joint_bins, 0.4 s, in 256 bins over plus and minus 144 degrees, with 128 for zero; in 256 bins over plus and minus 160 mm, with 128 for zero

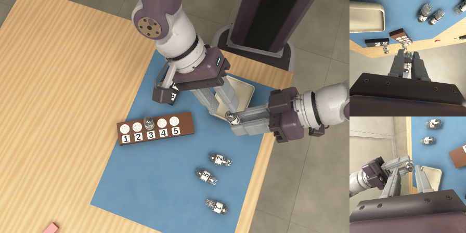R joints 15 38 20 104 80 43 95, 479 -143 167, 28 62 -73, 5 -77 -63, 35. L joints -16 34 66 52 101 45 -172, 493 -97 113, 23 -79 -57, 94 2 35, 21. Torso joints 828. Camera 691 -184 756, -27 -7 -96, -24 97 -1

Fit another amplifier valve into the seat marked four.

128 129 128 128 128 128 128 94 128 128 128 128 128 128 128 40 128
